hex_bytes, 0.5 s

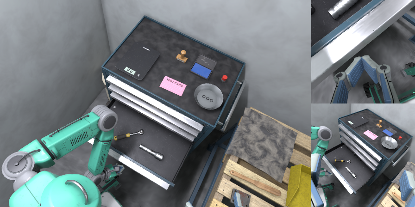R 192 626 18, -17 50 85, 98 5 17, 116. L -112 1342 205, 59 73 34, 50 0 -86, 0. Base. Camera 1402, 6 90 43, 100 -7 0

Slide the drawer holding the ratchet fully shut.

800800800800800800000A3B639A14800800800FEE800800800
